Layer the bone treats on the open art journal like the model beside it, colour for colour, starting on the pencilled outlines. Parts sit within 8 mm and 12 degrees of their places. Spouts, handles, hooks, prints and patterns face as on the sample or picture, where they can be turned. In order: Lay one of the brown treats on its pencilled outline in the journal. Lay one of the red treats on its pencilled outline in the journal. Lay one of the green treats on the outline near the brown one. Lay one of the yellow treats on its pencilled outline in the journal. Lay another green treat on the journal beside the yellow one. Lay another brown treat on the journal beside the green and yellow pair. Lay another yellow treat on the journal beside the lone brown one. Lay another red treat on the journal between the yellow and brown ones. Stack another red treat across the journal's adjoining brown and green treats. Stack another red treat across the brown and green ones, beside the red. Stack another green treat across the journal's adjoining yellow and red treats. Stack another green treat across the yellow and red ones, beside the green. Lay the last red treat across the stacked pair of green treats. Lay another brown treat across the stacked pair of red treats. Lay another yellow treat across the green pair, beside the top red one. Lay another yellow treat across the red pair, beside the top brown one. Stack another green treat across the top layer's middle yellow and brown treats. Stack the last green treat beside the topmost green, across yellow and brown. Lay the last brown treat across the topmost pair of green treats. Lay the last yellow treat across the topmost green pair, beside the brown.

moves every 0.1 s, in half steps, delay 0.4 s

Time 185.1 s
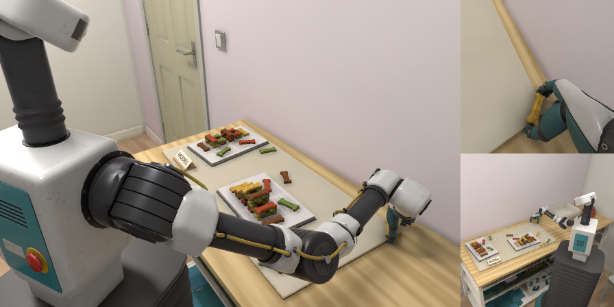C531 R606680440500600500539500592063t514512624i523594625m506585625r490540564l479539557e530630374

hold
R494496498
R494494498501500503500r499501498l500501498
R494488498
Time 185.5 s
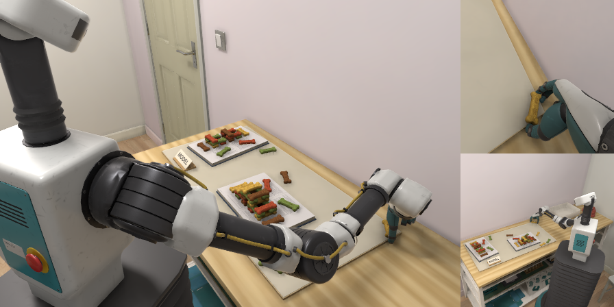C531 R606680440500600500539500592060t514513624i523594625m506582625r490540560l479540554e530630374

R493482500
R490472500500504500500t505509499r500502499l500501499
R485464504501510498500
R481464506501518498500t503510499i499489500m500497499
R479466510500526500500
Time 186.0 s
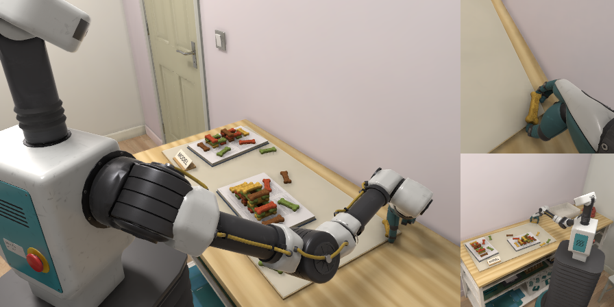C531 R606679440499600500539500592059t513514624i523594625m506582625r490541557l479541551e530630374

R474472514500532500500
R470476516500538500500
R467480516500540500500t500510499i499491500r500501500
R465480515500542500500
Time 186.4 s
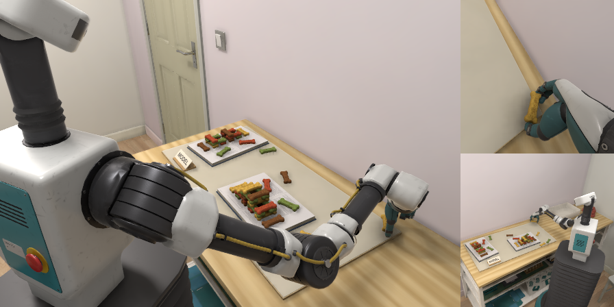C531 R604674440500600500545500589056t517515624i524591626m506580625r490542556l478542551e530632372

R465480515500542500500
R465480515498540499500
R465482515498540499500
R467484516500540500500
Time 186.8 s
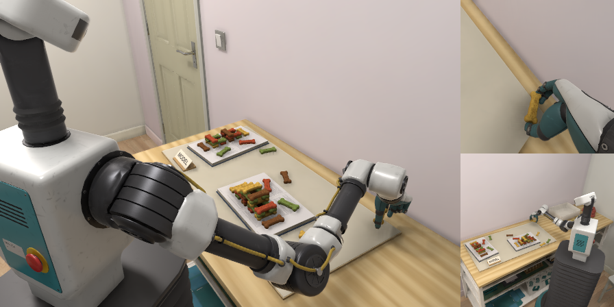C531 R599670443499600500565500576055t517515624i524591625m506578624r490543556l478542551e525637372

R467484516500542500500
R467484516500542500500
R464484517500542500500
R465486515500540500500
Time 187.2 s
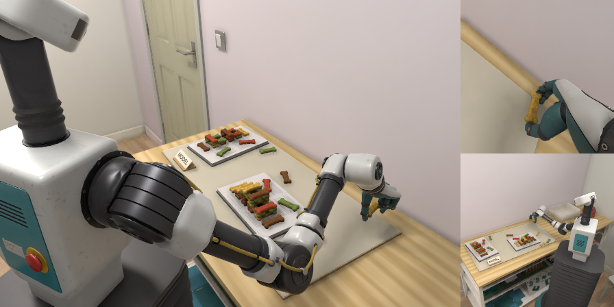C531 R592667446500600500583501555055t516515624i523591625m506578624r490543556l478542551e519641377

R465486515498540499500
R467488516498540499500
R466488518500540500500
R467486516500540500500
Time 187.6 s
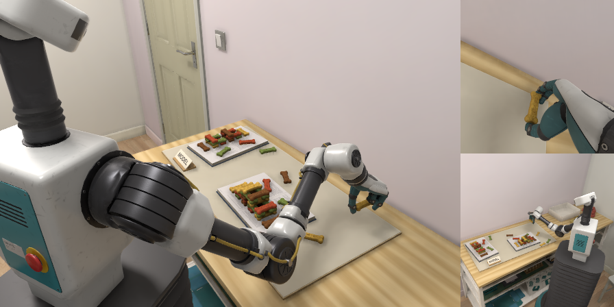C531 R586665450499600500596501529055t516515624i523591625m506578624r490543556l478542551e512643386

R465488515500540500500
R465490515500542500500
R465490515500542500500
R468490515497540501500
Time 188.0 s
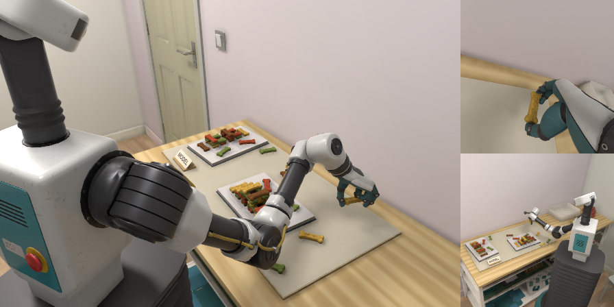C531 R580663453500600500600500502055t516515624i523591625m506578624r490543556l478542551e506642395

R465490515497540501500
R465492515500540500500t500510499i500491501
R465492515500542500500
R468492515500540500500
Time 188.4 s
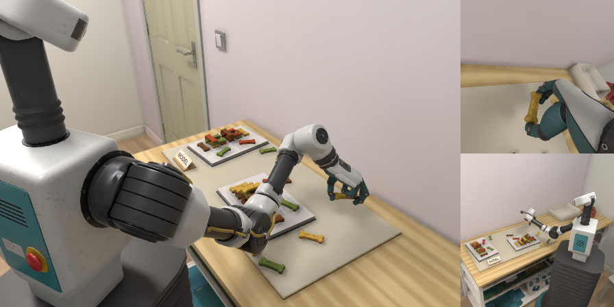C531 R574661456500600501597500474055t516515624i523591625m506578624r490543556l478542551e501639403

R471492514500536500500
R473494511500530500500
R481496506500522500500
R487496505500514500500
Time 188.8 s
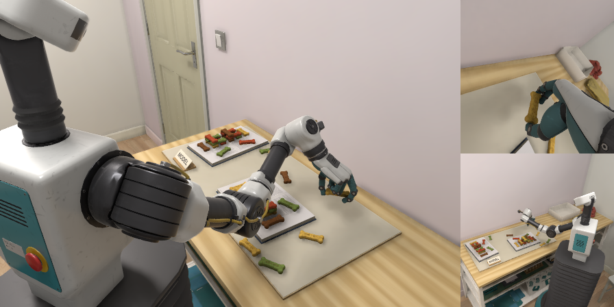C531 R568661459499600500586500449055t515515624i524592625m506578624r490543556l478542551e498633411

R492496502
R496496499500502500500
hold
hold
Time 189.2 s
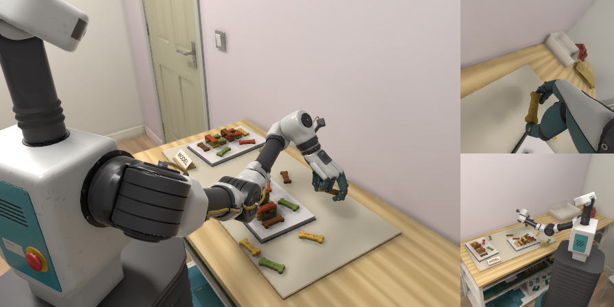C531 R563660462500600500573500432055t515515624i524592625m506578624r490543556l478542551e497628416

hold
B501501500
B502505499
Rt502510499i499490500 B504511497
B506517495
